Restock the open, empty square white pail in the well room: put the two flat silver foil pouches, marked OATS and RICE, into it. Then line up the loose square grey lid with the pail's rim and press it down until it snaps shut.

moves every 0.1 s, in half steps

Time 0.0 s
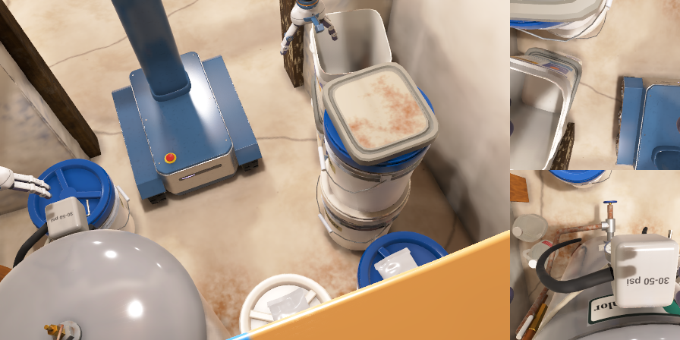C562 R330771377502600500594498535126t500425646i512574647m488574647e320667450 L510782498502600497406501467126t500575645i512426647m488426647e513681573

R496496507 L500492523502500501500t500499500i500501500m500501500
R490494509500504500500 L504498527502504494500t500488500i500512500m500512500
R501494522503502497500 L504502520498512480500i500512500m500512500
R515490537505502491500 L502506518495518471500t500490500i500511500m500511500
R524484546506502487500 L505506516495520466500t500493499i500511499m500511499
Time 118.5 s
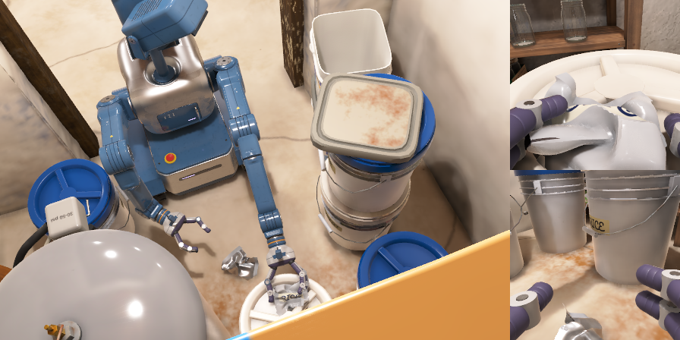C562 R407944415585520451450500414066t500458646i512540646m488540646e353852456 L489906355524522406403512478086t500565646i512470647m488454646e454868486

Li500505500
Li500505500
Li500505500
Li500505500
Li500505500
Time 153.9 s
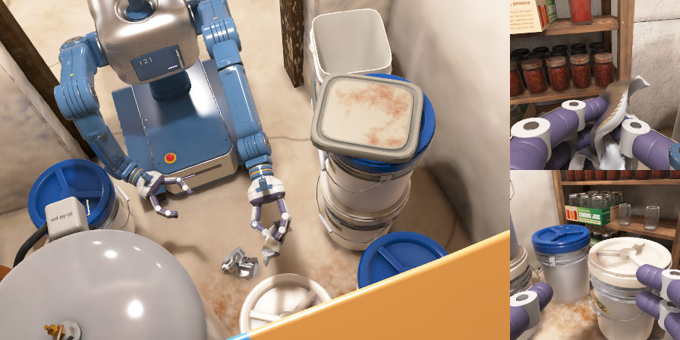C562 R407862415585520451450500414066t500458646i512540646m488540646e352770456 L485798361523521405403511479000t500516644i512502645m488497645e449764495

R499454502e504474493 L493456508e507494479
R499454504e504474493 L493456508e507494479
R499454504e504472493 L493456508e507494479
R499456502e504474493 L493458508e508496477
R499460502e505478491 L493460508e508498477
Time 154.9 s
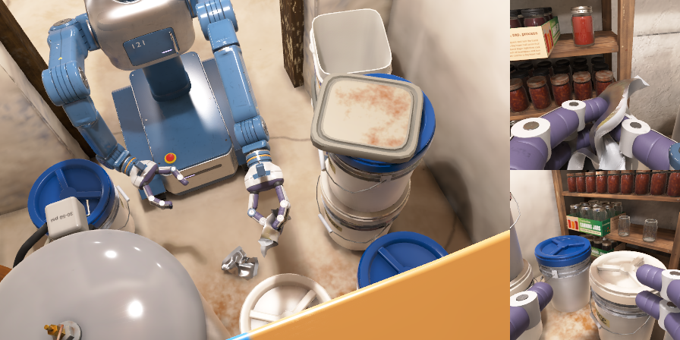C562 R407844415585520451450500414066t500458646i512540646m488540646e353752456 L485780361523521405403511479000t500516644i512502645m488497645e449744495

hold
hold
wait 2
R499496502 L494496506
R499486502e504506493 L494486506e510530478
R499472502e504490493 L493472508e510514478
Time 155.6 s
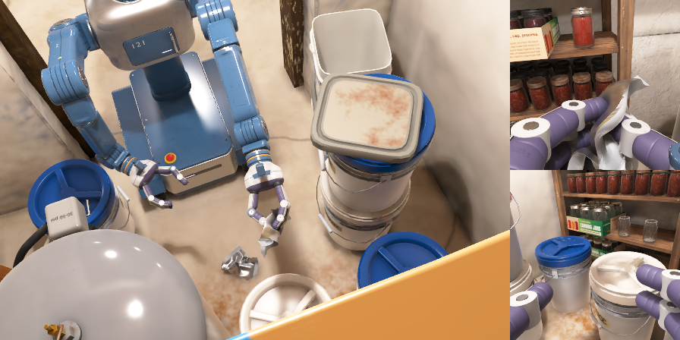C562 R407844415585520451450500414066t500458646i512540646m488540646e353751456 L485780361523521405403511479000t500516644i512502645m488497645e449743495

R501454504e504474495 L493456508e510500478
R501444504e503464497 L493446508e510496478
R499446502e501464496 L493448508e510494478
R499450502e502470494 L493452508e510496478
R499454504e503472492 L491456508e508498477
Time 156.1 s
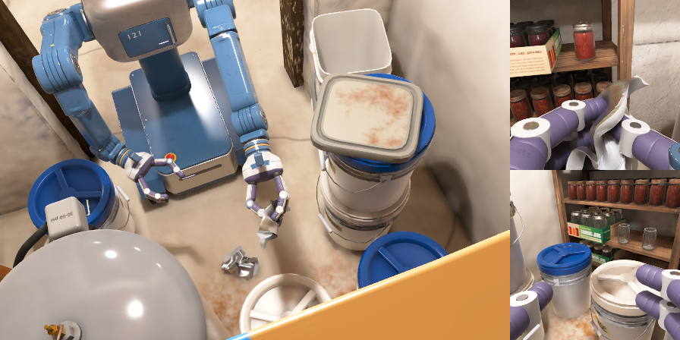C562 R407832415585520451450500414066t500458646i512540646m488540646e352738456 L485768361523521405403511479000t500515644i512502646m488497645e449732496

R499454504e503474492 L491456508e508500475
R499458504e503476491 L493458508e508500475
R499460502e503478491 L493462508e510502476
R499466502e505486487 L493470508e509504474
Re505500487 L490486509e509520474
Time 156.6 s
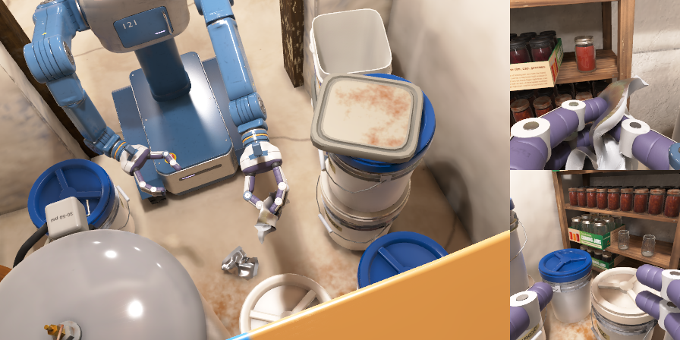C562 R407821415585520451450500414066t500458646i512540646m488540646e353728456 L485757361523521405403511479000t500515644i512502646m488497645e449721496

L491496508
hold
hold
hold
hold
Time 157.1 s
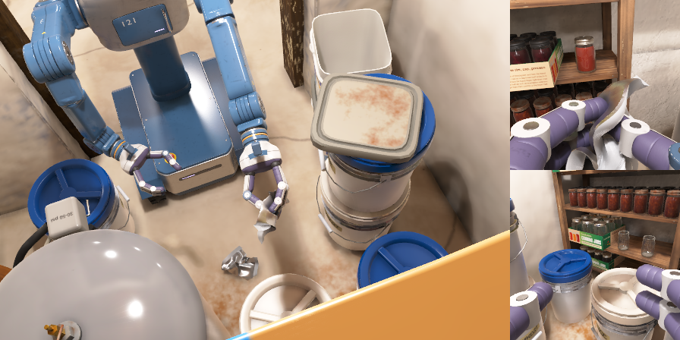C562 R407820415585520451450500414066t500458646i512540646m488540646e353728456 L485756361523521405403511479000t500515644i512502646m488497645e449719495

hold
hold
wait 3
L501500515507500498500
L513496519513496494500
L526492524515492493500
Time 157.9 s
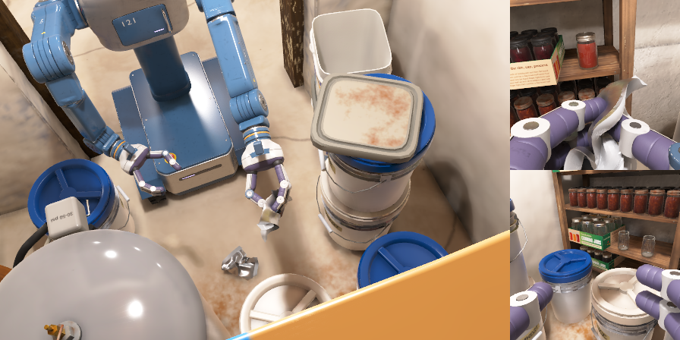C562 R407820415585520451450500414066t500458646i512540646m488540646e353728456 L487756362524525406403514479000t500515644i512502646m488497645e450719496

L524498540522492493500
L530500561530492491500
R499496504 L539500579537492491500
L547498579537494491500
L558498579538494494500
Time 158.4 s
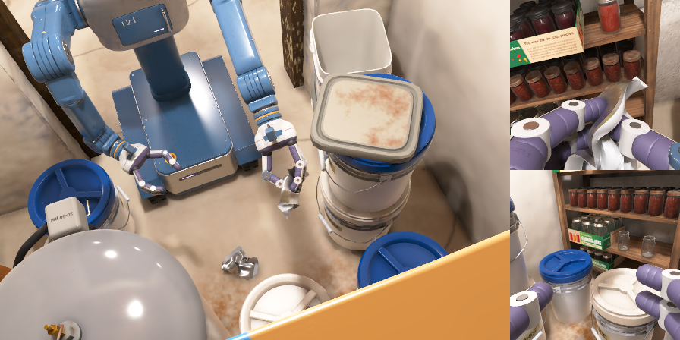C562 R407820415585519451450500414066t500458646i512540646m488540646e353727456 L496756374531544416406525478000t500515644i512502646m488497645e453710503

L559502580541498497500
L558500583540502501500
L556500585539506503500
L555500586537510504500
L555502586536514506500
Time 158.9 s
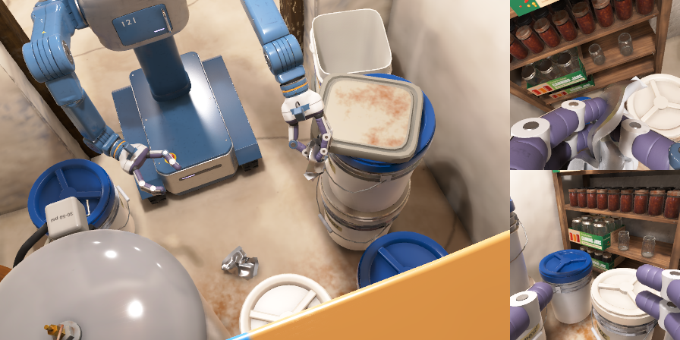C562 R407820415585519451450500414066t500458646i512540646m488540646e353727456 L513758396529572436405531492000t500515644i512502646m488497645e462706511

L554502590535516508500
L551500591533520509500
L548500595530522510500
L547502598528524510500
L545502604528524510500
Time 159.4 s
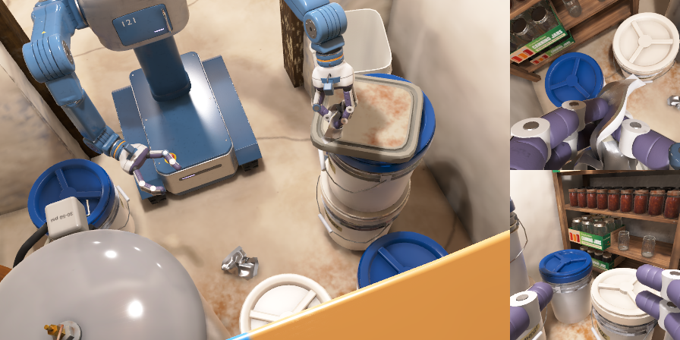C562 R407820415585520451450500414066t500458646i512540646m488540646e353727456 L524758416513587453404523516000t500516644i512502645m488498645e475708519

L543502610528524510500
L542506614526524509500
L540508613526524509500
L537510614527522507500
L535512615527520507500
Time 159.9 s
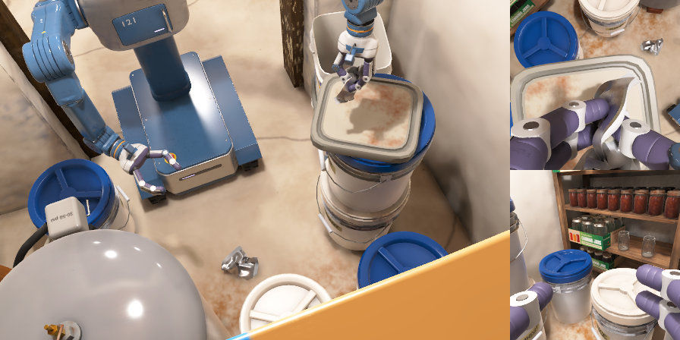C562 R407820415585520451450500414066t500458646i512540646m488540646e353727456 L536760446496597475410507543000t500516644i512502645m488498645e486712526

L532514617527520507500
L529516613525518507500
L529522613527518507500
L527526613526516509500
L526532610526516509500
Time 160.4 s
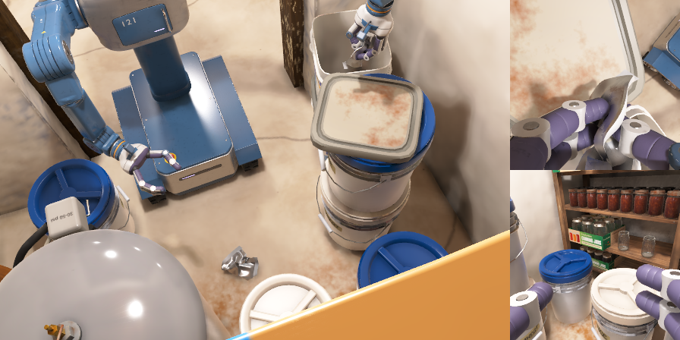C562 R407820415585520451450500414066t500458646i512540646m488540646e353727456 L545765473485599498419489558000t500516644i512502645m488498645e494715534

L525536612528518510500
L523542607526518509500
L521550605526520511500
L520558602525522513500
L520564598523522514500
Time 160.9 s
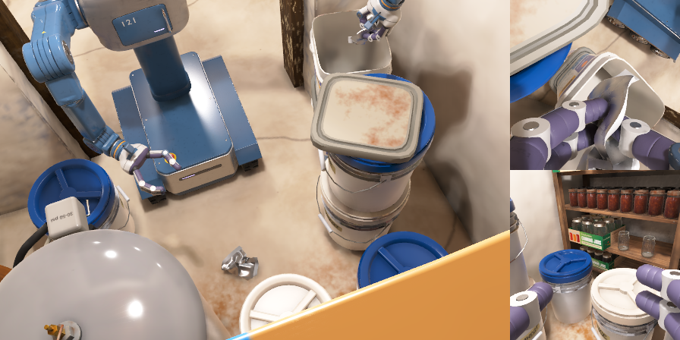C562 R407820415585520451450500414066t500458646i512540646m488540646e353727456 L552777499477595522433468567000t500516644i512502645m488498645e501722541

L515570592521524513500
L512576589519524513500
L509576584516524514500
L508580583516526516500
L504584582513528517500
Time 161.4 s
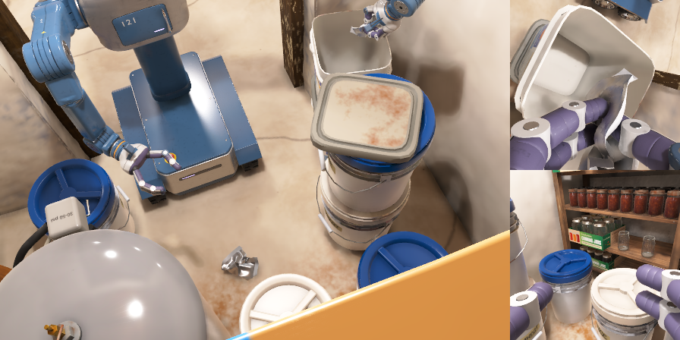C562 R407820415585520451450500414066t500458646i512540646m488540646e353727456 L556797520472586542455449574000t500516644i512502645m488498645e508731546

L501586577512526515500
L496586575510524514500
L492588573509524516500
L489586570508520513500
L488588566505518510500
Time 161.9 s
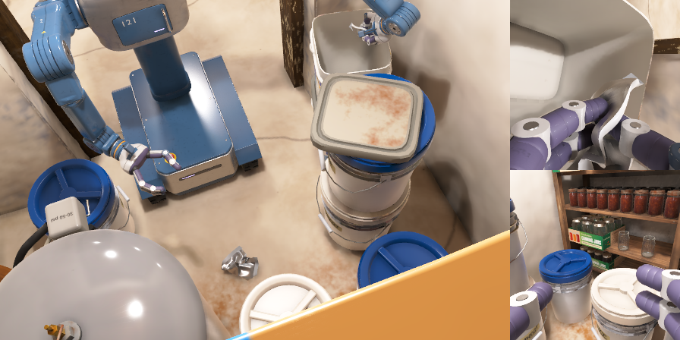C562 R407820415585520451450500414066t500458646i512540646m488540646e353727456 L557821538471578555480438576000t500516644i512502645m488498645e512742551

L486592559502514505500
L485596550499510502500
L486600542493506496500
L489602532486506493500
L491600526480504489500
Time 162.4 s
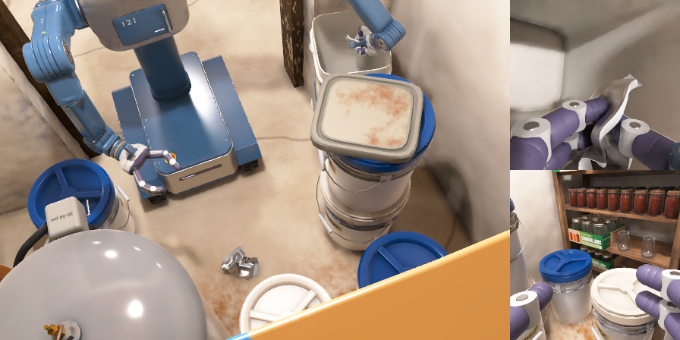C562 R407820415585520451450500414066t500458646i512540646m488540646e353727456 L555847548475580555488441580000t500515644i512503645m488498645e514751554

L491602526475504487500
L490602524469500485500
L491600520468500483500
L495598515467500478500
L499592508471504473500
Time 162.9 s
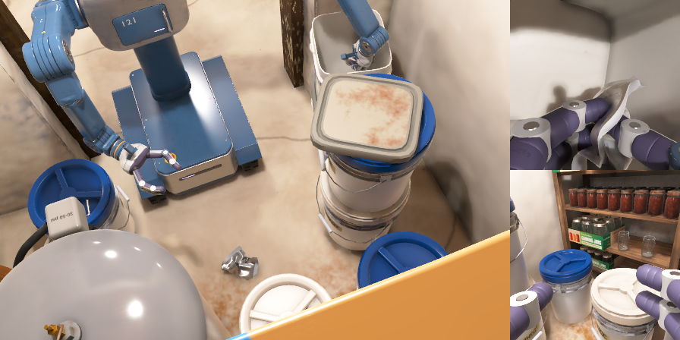C562 R407820415585520451450500414066t500458646i512540646m488540646e353727456 L554876552487593534482464592000t500515644i512502645m488498645e516759560

L502582505476508473500
L504568501479512474500
L502552501484512480500
L498540499487510483500
L494530500490508486500
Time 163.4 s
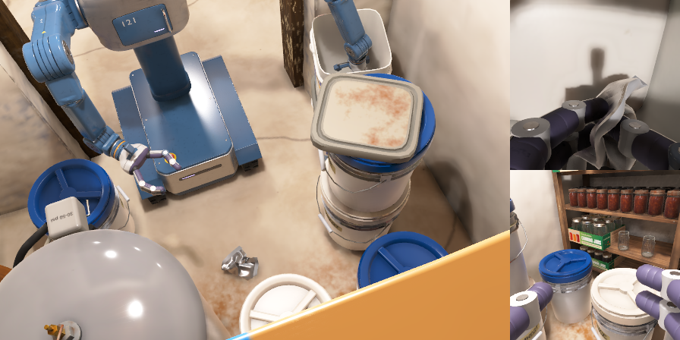C562 R407820415585520451450500414066t500458646i512540646m488540646e353727456 L556895551508598519485483597000t500515644i512502645m488498645e515765556

L492526499491508489500
L493514502
hold
hold
hold
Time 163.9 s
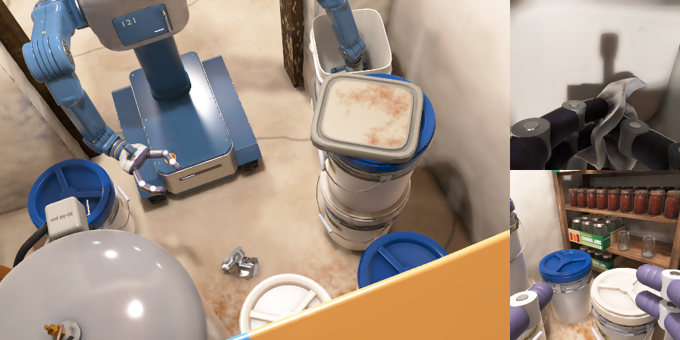C562 R407820415585520451450500414066t500458646i512540646m488540646e353727456 L556900551514598515488487598000t500515644i512502645m488498645e515768553

L495492502501502498500
hold
hold
hold
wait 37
Lt500495498i500502498m500500499
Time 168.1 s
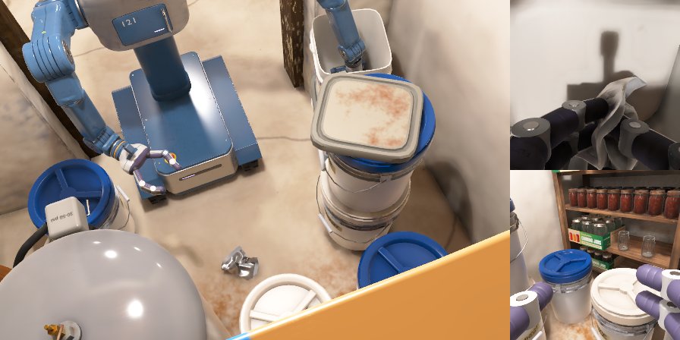C562 R407820415585520451450500414066t500458646i512540646m488540646e353727456 L556900551514598515489487598000t500515644i512502645m488498645e515768553

Lt500509501i500482502m500483502
Lt500523502i500468503m500469503
Lt500526501i500465502m500466501
Lt500520500i500471499m500475499
Lt500509500i500483499m500487499
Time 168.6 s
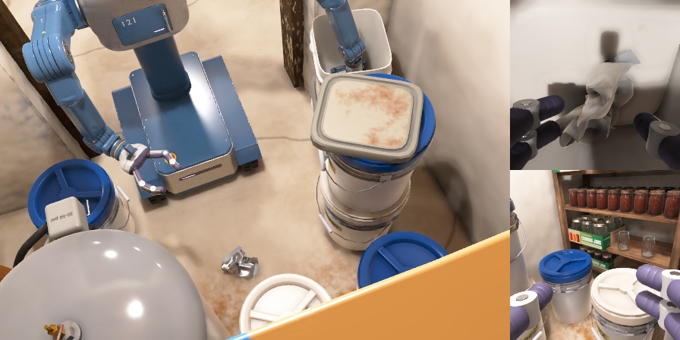C562 R407820415585520451450500414066t500458646i512540646m488540646e353727456 L556900551514598515489487598061t500541645i512465647m488462647e515768553

hold
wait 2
Lt500499500
hold
hold
L496472505504494506500
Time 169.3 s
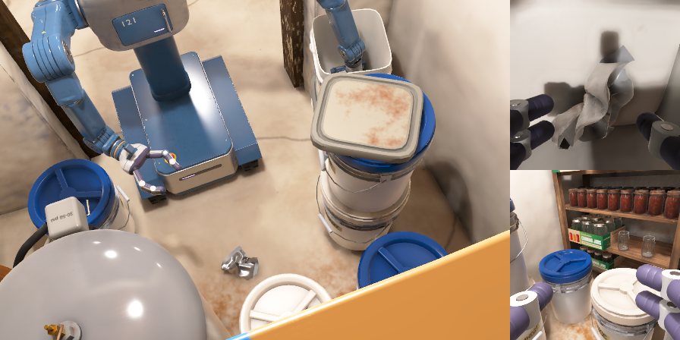C562 R407820415585520451450500414066t500458646i512540646m488540646e353727456 L556900551514598515488486598066t500542646i512459647m488459647e515768553

L498448506508488513500
L496426507513486519500
L491416508518486523500
L487406506521488526500
L486398504524490527500
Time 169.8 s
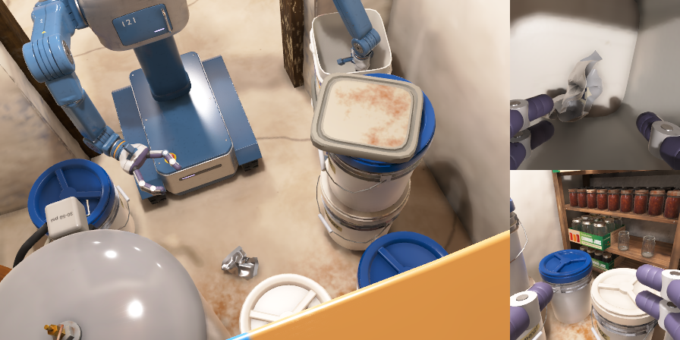C562 R407820415585520451450500414066t500458646i512540646m488540646e353727456 L555881552493596529481471594066t500542646i512459647m488459647e516761561

L489388501530496525500
L492382497533500522500
L498380493532500517500
L499382491531498515500
L499380489528496512500
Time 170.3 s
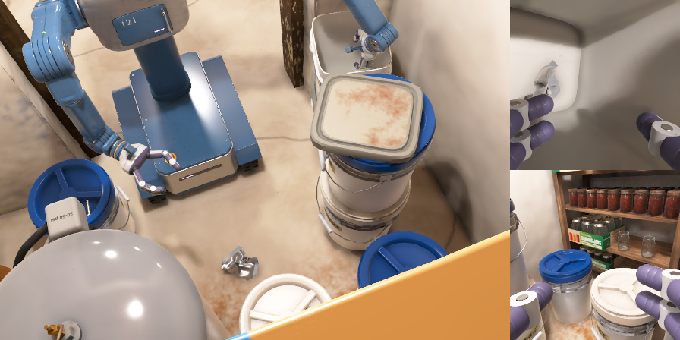C562 R407820415585520451450500414066t500458646i512540646m488540646e353727456 L554853549478583552487445583066t500542646i512459647m488459647e515753558

L498382489522494510500t500506500i500494500m500494500
L497382484514494507500t500518500i500482500m500482500
L495386477508496507500t500521500i500478500m500478500
L483390469501498509500t500516499
L469396462496502511500
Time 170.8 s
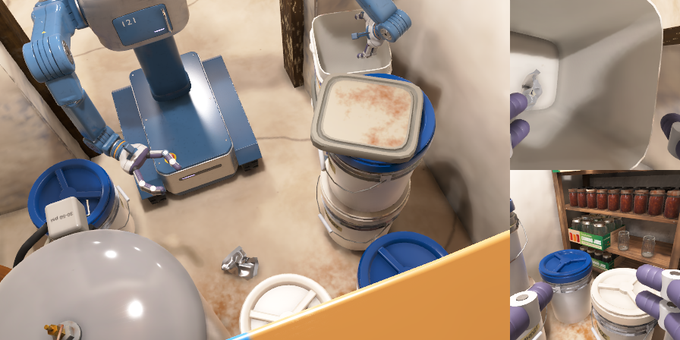C562 R407820415585520451450500414066t500458646i512540646m488540646e353727456 L553826541471577556489439578108t500563646i512438647m488438647e513744556

L452406460493510514500t500503500
L437414462490516518500
L425422466488520517500
L419428466488522517500
L415432465487526514500
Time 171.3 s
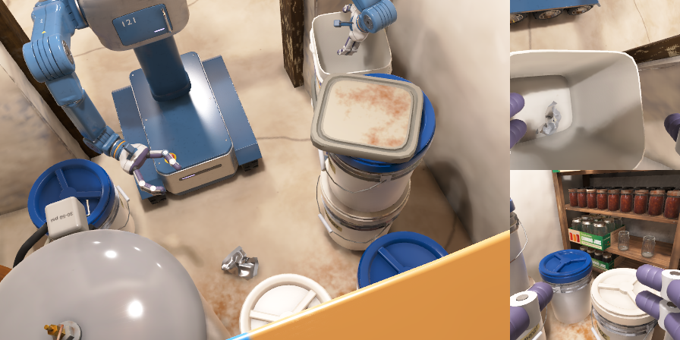C562 R407820415585519451450500414066t500458646i512540646m488540646e353727456 L537806529471579554511447584112t500565646i512436647m488437647e510734564

L414438462483530511500
L410446459480532508500
L412458453482530504500
L413476441480526502500
L416494431478522501500
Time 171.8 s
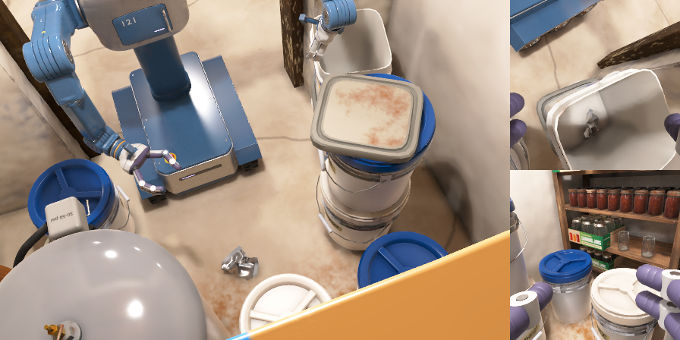C562 R407820415585520451450500414066t500458646i512540646m488540646e353727456 L516796514483587547536461585112t500565646i512436647m488437647e503720564

L422512425478518501500
L427526422478514501500
L436538421479510499500
L439546418480508497500
L444554417482506496500
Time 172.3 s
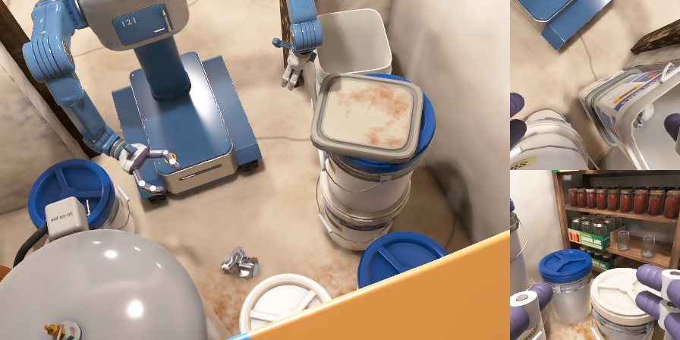C562 R407820415585520451450500414066t500458646i512540646m488540646e353727456 L499804492489594534545474586112t500565646i512436647m488436647e489705545

L447558419482504496500
L451560420480504495500
L453562422480506495500
L453564422483506494500
L453564421483508494500
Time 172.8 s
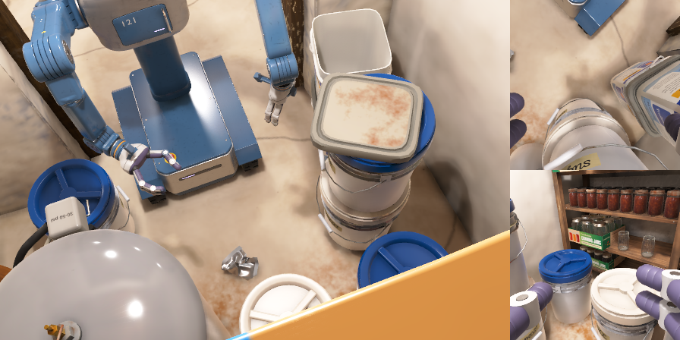C562 R407820415585520451450500414066t500458646i512540646m488540646e353727456 L489818473495597523548482586112t500565646i512436647m488436647e473705520

L451562420483508494500
L449562421483508494500
L444560422484508497500
L441560420484510497500
L441556420484510497500
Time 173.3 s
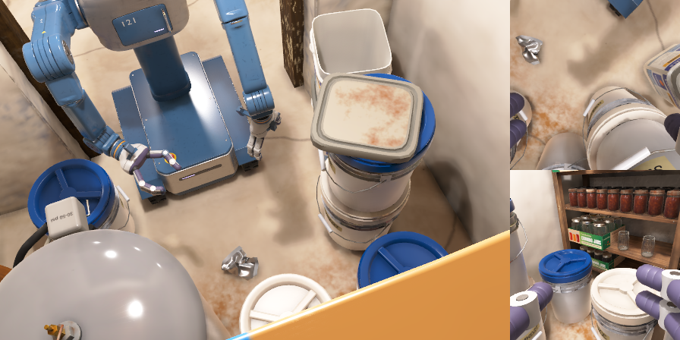C562 R407820415585520451450500414066t500458646i512540646m488540646e353727456 L475835450502599510554490583112t500565646i512436647m488436647e456714501

L438552422484510499500
L434550422485512499500
L431552424485512499500
L430550425485512499500
L430550427485512501500
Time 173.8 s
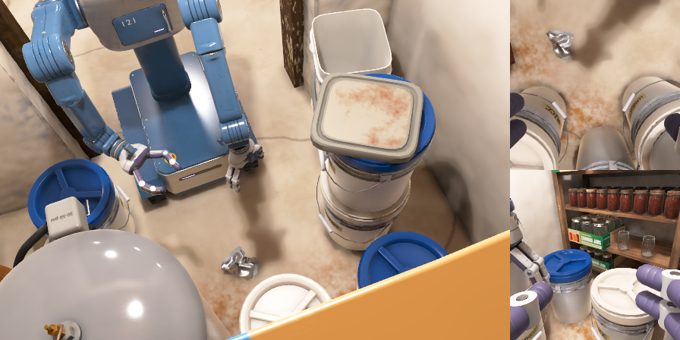C562 R407820415585520451450500414066t500458646i512540646m488540646e353727456 L459847430504600499562498578112t500565646i512436647m488436647e442728490

L428550427483514501500
L427550429482512498500
L428550431482512498500
L435546438482510498500
L447538450484508499500
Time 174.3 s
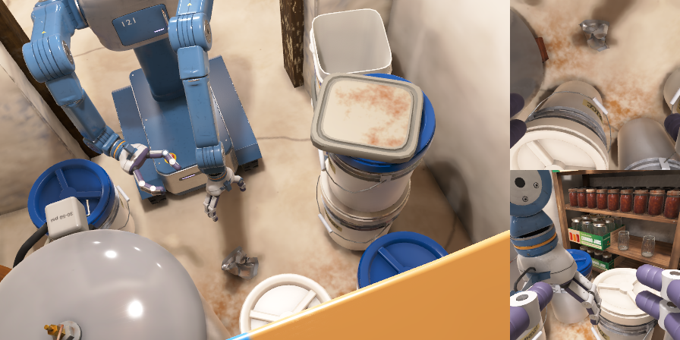C562 R407820415585520451450500414066t500458646i512540646m488540646e353727456 L444858413506599487569506572112t500565646i512436647m488436647e433744483

L459528465487506500500
L476514483491504501500
hold
hold
hold
R499500502 L496498505
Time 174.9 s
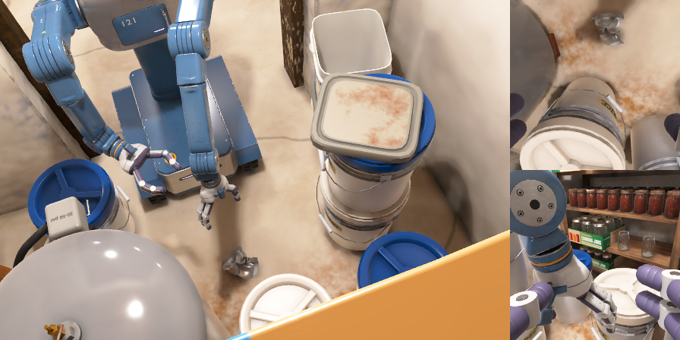C562 R407820415585520451450500414066t500458646i512540646m488540646e353727456 L439862407506598481571510570112t500565646i512436647m488436647e431750482

R499504502 L496504505
R499512504e504530493 L496510505e515554494
R499518504e504538495 L498516506e515560494
R499526504e504544495 L498524506e515566494
R499530502e504548493 L496528505e515572494
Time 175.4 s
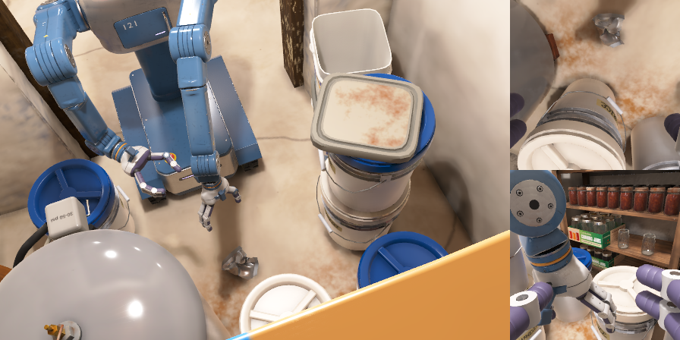C562 R407824415585520451450500414066t500458646i512540646m488540646e353731456 L439866407506598480571510570112t500565646i512436647m488436647e431754482

R499538502e504556493 L496536505e515580494
R499544502e504562493 L496542505e515586494
R499548502e505568491 L498548506e515590494
R499554504e506572489 L498552506e517594493
R499552504e506570489 L498550506e516592495
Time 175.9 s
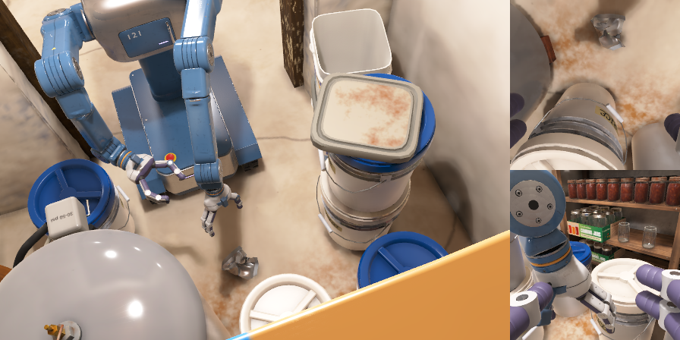C562 R407835415585519451450500414066t500458646i512540646m488540646e353744455 L439877407505598480571510570112t500565646i512436647m488436647e431766482

R499544502e504562493 L496544505e515586494
R499538502e504558495 L497538503e514580496
R499540504e504558495 L496538505e512582496
R499542504e504560495 L498538506e514580496
R499544502e504562495 L498540506e512582496
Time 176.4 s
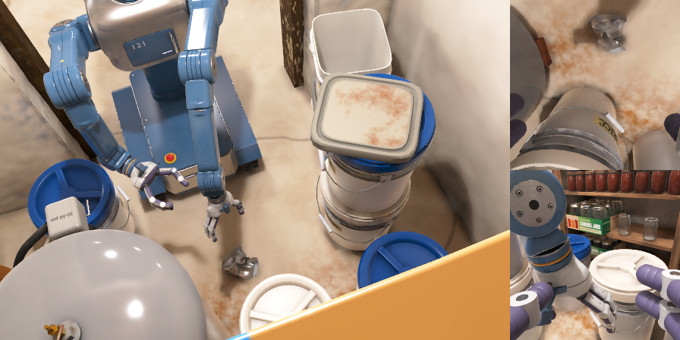C562 R407847415585520451450500414066t500458646i512540646m488540646e353756455 L439889407505598480571510570112t500565646i512436647m488436647e432778482

R499542502e504560495 L499540504e514584496
R499542502e504562495 L497542503e514586496
R499544502e504562493 L496544505e512584496
R499544502e504562493 L498542506e512582496
R499544504e504562493 L499542504e512582496
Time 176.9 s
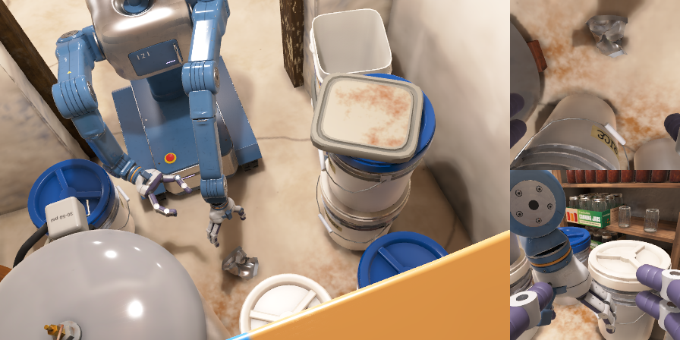C562 R407859415585520451450500414066t500458646i512540646m488540646e353767455 L439901407505598480571510570112t500565646i512436647m488436647e432790482

R499546504e504564493 L499544504e514584496
R499544502e504562493 L499542504e512582496
R499540502e504558495 L499538504e512578496
R499542502e504560495 L496542505e512580496
R499542502e504562493 L496542505e512580496
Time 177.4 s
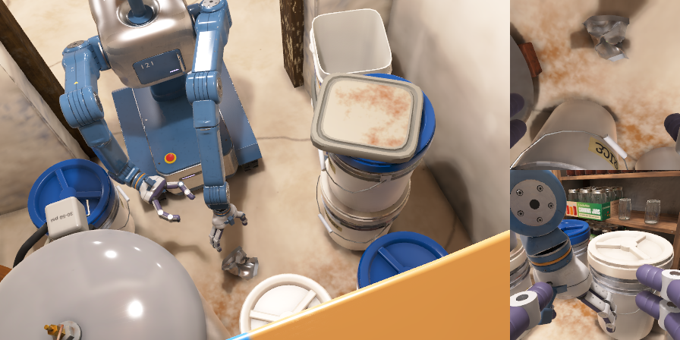C562 R407871415585520451450500414066t500458646i512540646m488540646e353779455 L439913407505598480571510570112t500565646i512436647m488436647e432802482

R499536502e504554495 L499536504e512574496
R499536502e504554495 L499534504e512574496
R499538502e504556495 L498536506e510574497
R499544502e504562493 L498542506e510578497
R499546502e504564493 L499544504e512582496
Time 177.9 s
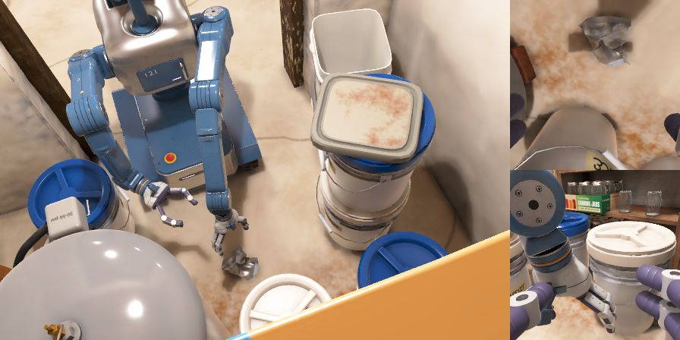C562 R407883415585520451450500414066t500458646i512540646m488540646e353790455 L439925407505598480571510570112t500565646i512436647m488436647e432813482

R499540502e504558495 L499540504e512578496
R499540502e504558495 L499540504e510578497
R499542502e504560495 L499540504e510578497
R499548502e504564493 L499546504e510582497
R499544502e504560493 L499542504e510578497
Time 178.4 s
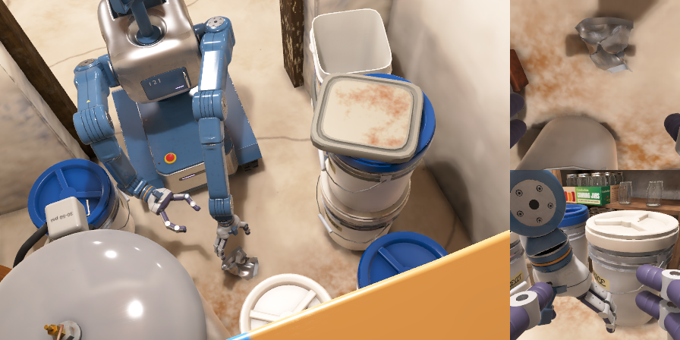C562 R407893415585520451450500414066t500458646i512540646m488540646e353802455 L439935407505598480571510570112t500565646i512436647m488436647e432825482

R499544502e504562493 L499544504e510578497
R499540502e504558495 L499540504e510576497
R499542502e504560495 L499542504e510576497
R499544502e504562493 L499542504e510578497
R499542502e504558493 L499540504e510574497
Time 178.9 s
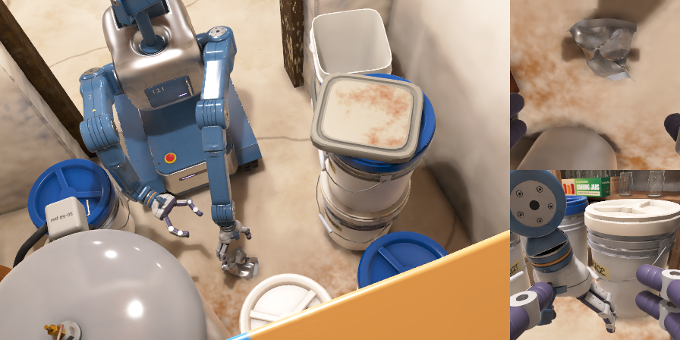C562 R407905415585520451450500414066t500458646i512540646m488540646e353814455 L439947407505598480571510570112t500565646i512436647m488436647e432837482

R499538502e504556495 L499536504e510572497
R499540502e504558495 L499538504e508572496
R499540502e504558495 L497538503e508572496
R499536502e503552497 L497534503e508568496
R499526502e501544498 L499526504e507562498
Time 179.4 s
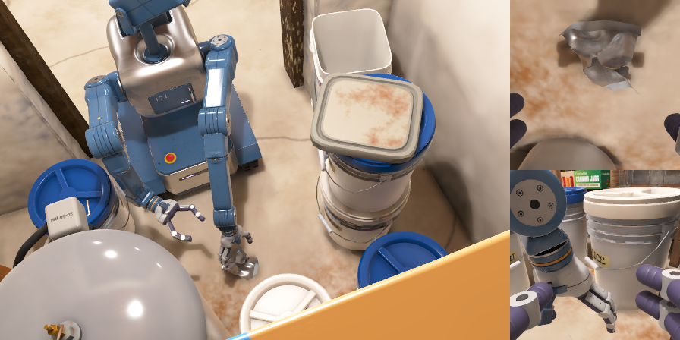C562 R407917415585520451450500414066t500458646i512540646m488540646e353824455 L439959407505598480571510570112t500565646i512436647m488436647e432848482

R499520502e501538496 L499520504e508554496
R499514502e502530494 L499512502
L499506502
hold
R499500502 L499498504
